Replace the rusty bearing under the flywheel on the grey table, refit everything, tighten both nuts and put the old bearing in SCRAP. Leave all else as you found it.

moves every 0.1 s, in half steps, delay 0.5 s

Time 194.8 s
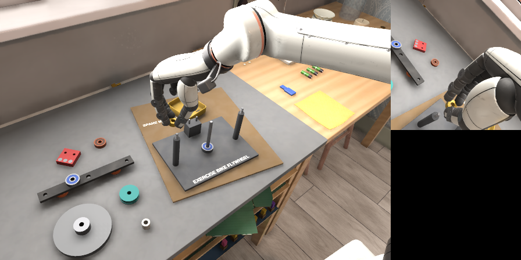C544 R501618381499600500412499548009t521550676i534578678m509581678r485561579l469560572e613545299

hold
hold
hold
hold
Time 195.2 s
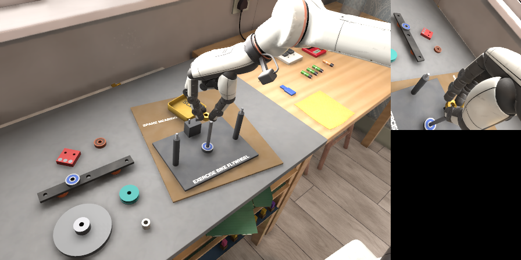C544 R518620387498600500406498534009t521550676i534578678m509581677r485561579l469560572e615545296

R498506496
R497510497
R497512497
R498510496
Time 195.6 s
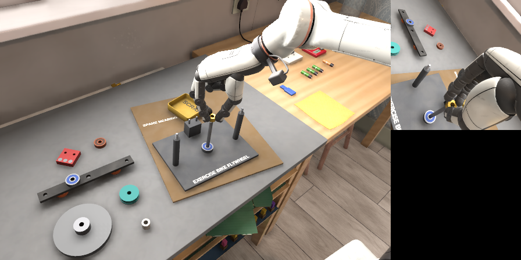C544 R520621388499600500405499533009t521550676i534578678m509581678r485561579l469560572e615545296

R500510497
R500510497
R500510497
R498510496
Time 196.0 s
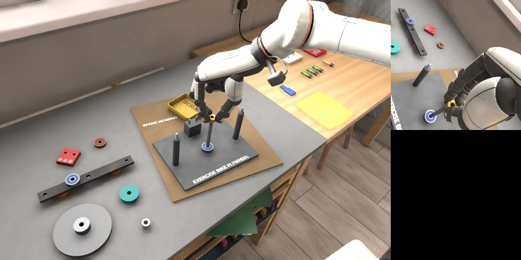C544 R520622388500600500405500533009t521550676i534578678m509581678r485561579l469560572e615545297

hold
hold
hold
R499512499
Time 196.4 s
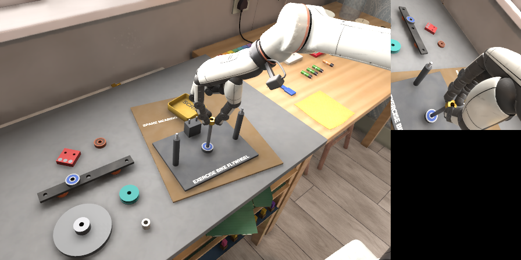C544 R520624388500600500405500533009t521550676i534578678m509581678r485561579l469560572e615545297

R499526499
R500546497
R500560497
R499568499
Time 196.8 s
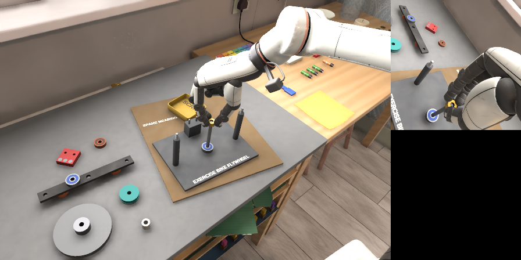C544 R520625388500600500405500533009t521550676i534578678m509581678r485561579l469560572e615545297

R497564497
R500552497
R500538497
R500524497
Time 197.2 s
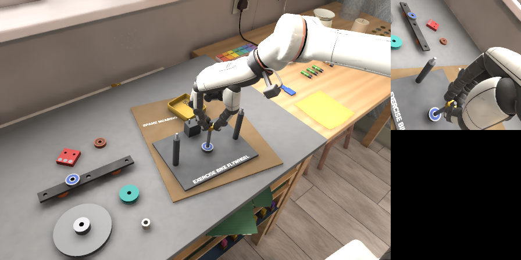C544 R520632388500600500405500533009t521550676i534578678m509581677r485561579l469560572e613545299

R499516499
hold
R500506497
hold
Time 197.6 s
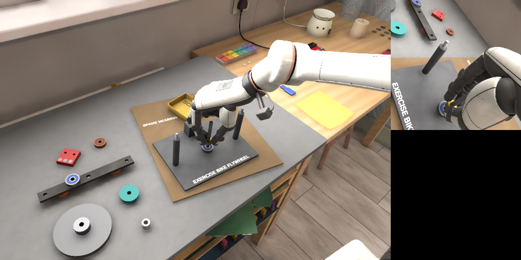C544 R520644388500600500405500532009t522550676i534578679m509581677r485561579l469560572e611545301

hold
R500500497
hold
hold
hold
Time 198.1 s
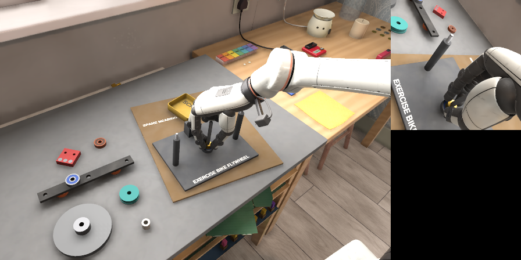C544 R520647388499600500405499533009t522549676i534578679m509581677r485561579l469560572e611545302

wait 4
R500504497t501509498i499494498m500497499
R497506497500498500500t500502500i500498500m500499500r501500500l499500500
R497508497t500499500i500501500m500501500
R500504497500498497500t500499500i500502500m500502500
R500492497t500499500i499503500m500503500
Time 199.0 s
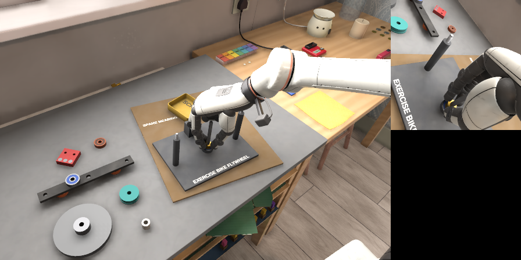C544 R520646388499600500405499533009t522550676i534578679m509581677r485561579l469560572e611545301

R498474496500500500500t500498500i499503500m500503500r499500500l501500500
R498442496t500494499i500508499m500506500r499499502l501500502
R498416496t500489499i500515499m500511500r499499505l502496504
R500402497500502500500t500485500i500518500m500515501r500498505l502495506
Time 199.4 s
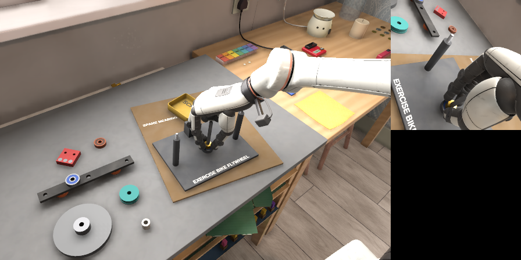C544 R520647388500600500405500531012t522547677i535580679m509582677r486561579l468560572e611545302

R497402494t500483500i500518500m500517500r500498509l501499506
R490418488499502499500t500484500i500516500m500517500r500500506l501500504
R476442476499504499500t500490500m500511500r500500505l501500502
R454472458499508499500t500496500r500500503l500500502
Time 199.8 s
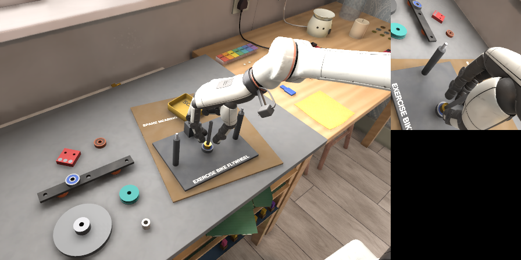C544 R520635388500600500405499531025t522542676i534588678m509589677r486560582l468559574e613545299

R436492442501512499500r500500503l500500502
R423504430501514499500r500500503l500500502
R420506424500516500500r500499502l501500502
R419510423499516501500l501500502
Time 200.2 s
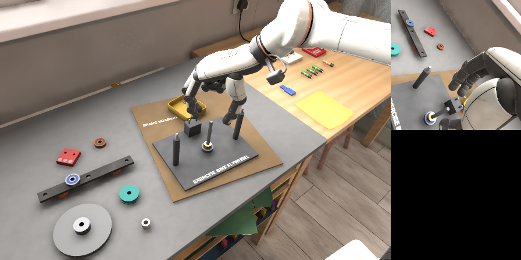C544 R518618386500600500406500534065t521523676i534609678m509609678r486558590l470556580e615545296

R419512426500516503500
R419520426500516503500l501499501
R421528426499516501500
R423538427499514501500
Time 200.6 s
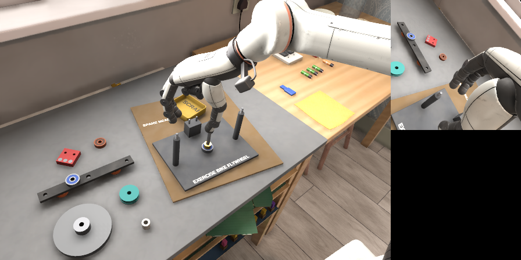C544 R502617372501600500410501544067t521522676i534611678m509610678r486558593l469556583e615545297

R425544431499514501500
R425548431499516501500
R427548431500516503500
R427548431501514501500
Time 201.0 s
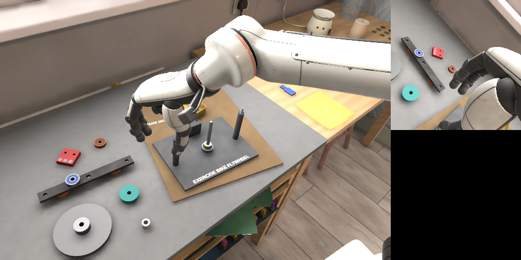C544 R485621357501600500416501554067t521522676i534611678m509610678r486557594l470555584e609545299

R427548431500514500500
R430546437499514501500
R438540443500512503500
R455530457500508503500
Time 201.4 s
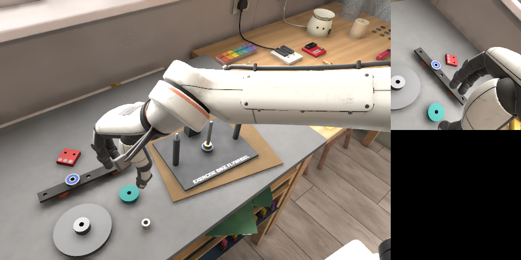C544 R469630343500600500423500564067t521522676i534611678m509610678r486557594l470555584e597547301

R473520473499506501500
R487508488
R495504493500500500500
R500502497
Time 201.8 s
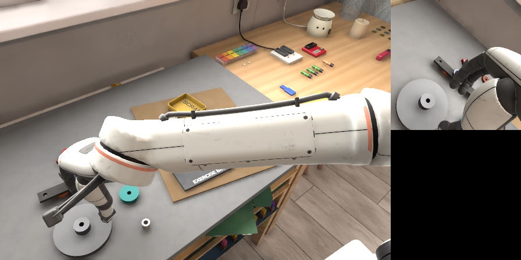C544 R454639330500600500430500571067t521522676i534611678m509610678r486557594l470555584e581552300

hold
R500504497t500502500i500497500m500497500
R500512497t500505500i500495500m500495500
R499522499i500495500m500495500
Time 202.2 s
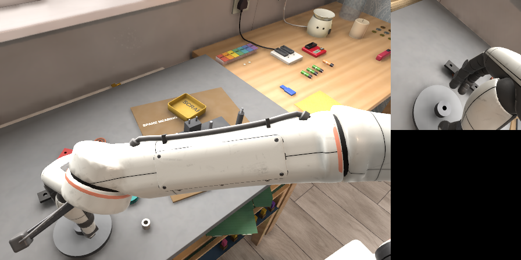C544 R450641326500600500432500573067t521522676i534611678m509610678r486557594l470555584e577554299

R497536497t500504500i500495500m500495500
R497544497t500503500i500495500m500495500
R497536497t500503500i500495500m500495500
R499522499t500503500i500495500m500495500
Rt500503500i500495500m500495500
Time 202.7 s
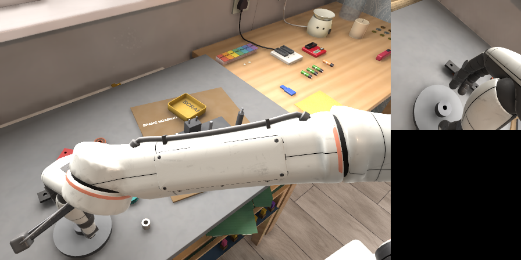C544 R450643326500600500432500573061t522525676i534607678m509607678r486557594l470555584e576554299

Rt500503500i500495500m500495500
Rt500504500i500495500m500495500
Rt499504500i500495500m500495500
Rt499504500i500495500m500495500
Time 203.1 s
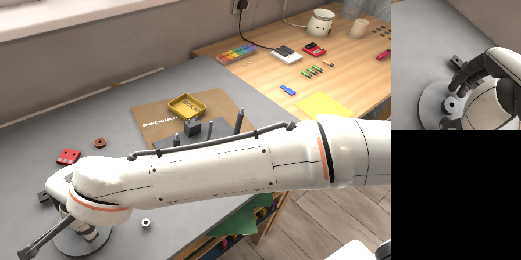C544 R450650326500600500432500573051t522529676i534601678m509601678r486557594l470555584e574555299

Rt500504500i500495500m500495500
Rt500504500i500495500m500495500
Rt500504500i500495500m500495500
Rt500504500i500494500m500499500
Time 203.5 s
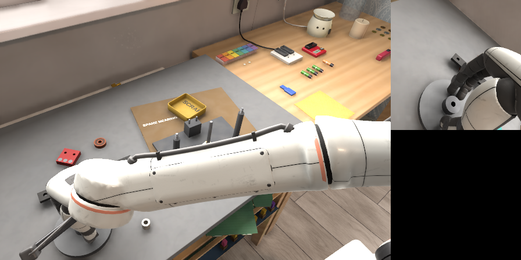C544 R450651326500600500432500573041t522533676i534595678m509595678r486557594l470555584e574555299

Rt500505500i499499499
Rt500501500i499500499
Rt501515496i498491497m499490496r500500498l500500499
R500504497t503531490i497481495m499482493r500500496l500500497
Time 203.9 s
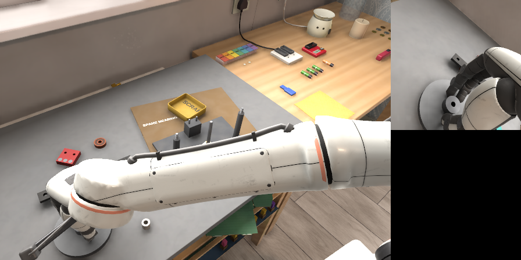C544 R450651326500600500432500573030t521537676i534589678m509589678r486557594l470555584e574555299

Rt505543482i496475491m499476489r500500496l501501496
Rt505542483m499478490r500500496l501501496
Rt505543483i496476491m498478490r500500496l501501496
Rt504537486i497479492m498481491r500500496
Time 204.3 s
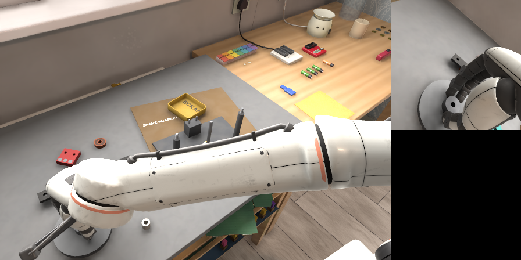C544 R450651326500600500432500573027t521540677i534589678m509589678r486557594l470555584e574555299

Rt503530490i497483494m499484493r500501496l500501497
R500500497t504537486i496479492m500481491r500501496l500501497
R500490497r500501496l500501497
R503476500t505541484i496477492m500479491r500501496l500501497
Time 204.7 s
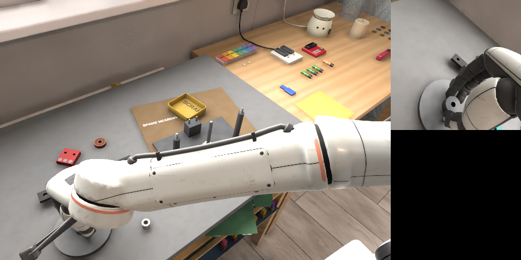C544 R450651326500600500432500573023t521542676i534586678m509586678r486557589l470556580e574555299

R513454509t505543483i495476491m500478490
R524436522r499502498l500501498
R540430534m498477488l500501499
R550438543
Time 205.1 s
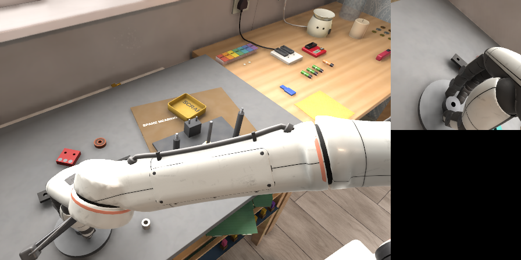C544 R450651326500600500432500573022t521542676i534586678m508586678r486558584l470557576e574555299

R555446547t505543482r500502499
R555452547
R553452546
R553450546
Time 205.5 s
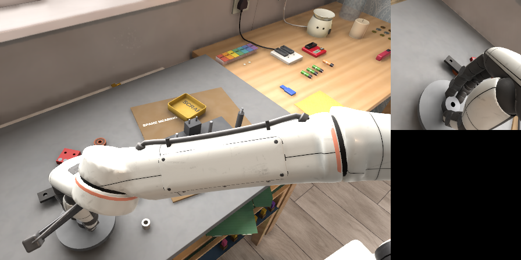C544 R454642330500600500432500573023t521542676i534586679m510587679r486559580l469559573e582551300

R554450544
R554450544
R556454546
R556456548
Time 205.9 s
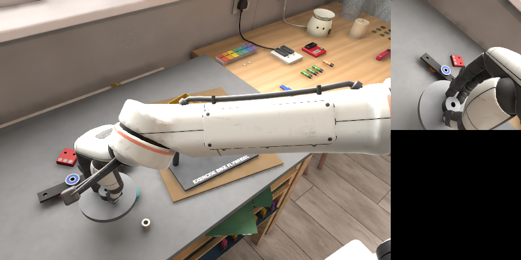C544 R466631341500600500432500573022t521542676i533586679m508586678r486561580l469559572e594548301

R558464550
R559472551
R562482554
R562488554
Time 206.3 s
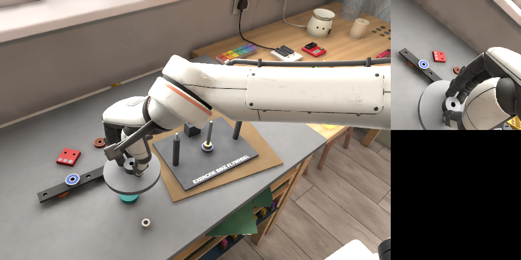C544 R478621351500600499432500573022t521542676i533586679m508586678r486561580l469559572e605546300

R563494552
R563494552
R562494554
R562494554
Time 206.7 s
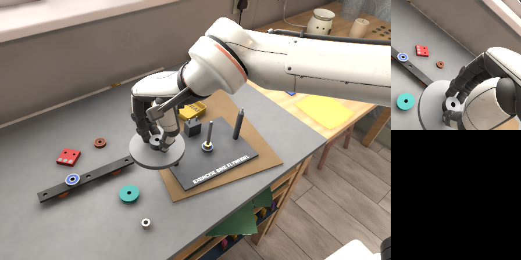C544 R491615363500600499432500573022t521542676i533586679m508586678r486561580l469559572e613545298

R560498550
R556500546
R537506531
R519510515
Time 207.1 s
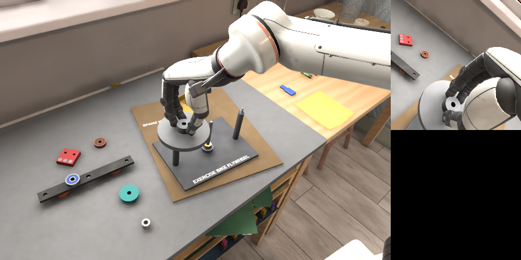C544 R505615375500600499432500573022t521542676i533586679m508586678r486561580l469559572e618545295

R506508503t504543482m499478489
hold
hold
hold
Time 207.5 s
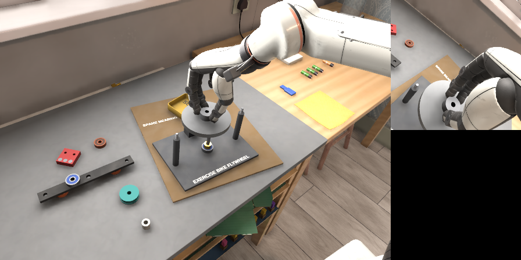C544 R518615387500600499432500573022t521542676i533586679m508586678r486561580l469559572e620546292

R497496494
R497500494
R497504494
R498504496
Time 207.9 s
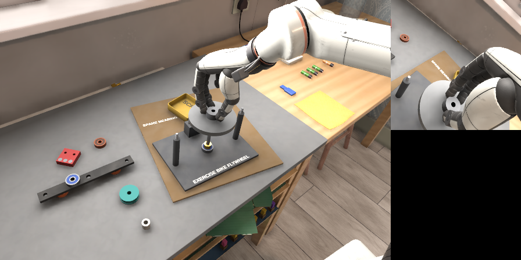C544 R520617388500600500432500573022t521543676i533586679m507586678r486561580l469559572e619546292

R498504496
R498504496
R498504496t504542483
R498502496
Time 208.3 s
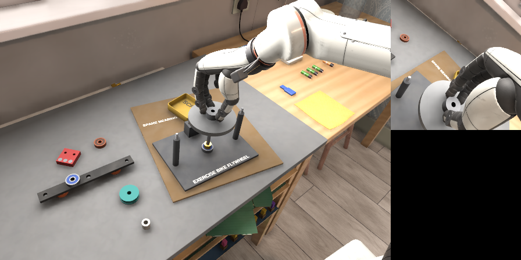C544 R520618388500600500432500573022t521543676i533586679m507586678r486561580l469559572e619546292

R500500497
hold
R498496496
hold
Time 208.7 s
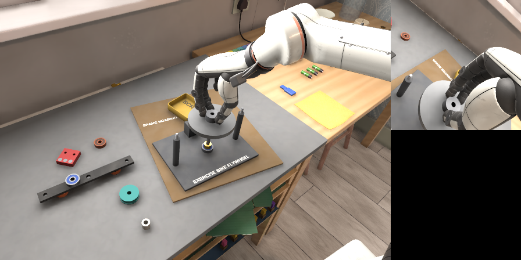C544 R519620388500600500432500573022t521543676i533586679m507586678r486561580l469559572e619546292

hold
R498504496
R500516497
R500534497
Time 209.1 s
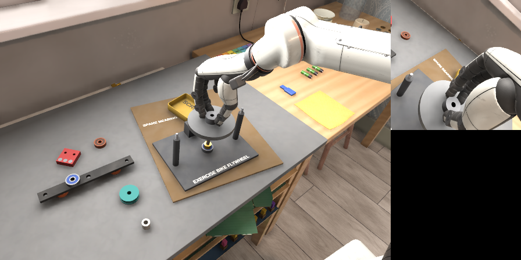C544 R519621388500600500432500573022t521542676i533586679m507586678r486561580l469559572e619546293

R498546496501500501500
R498556496
R500554497
R500540497t503542483
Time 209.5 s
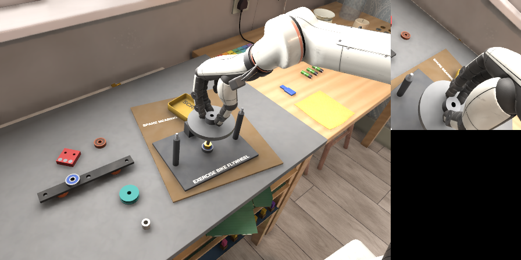C544 R519623388500600500432500573022t521543676i533586679m507586678r486561580l469559572e619546293

R498526496
R498514496
R498508496
hold
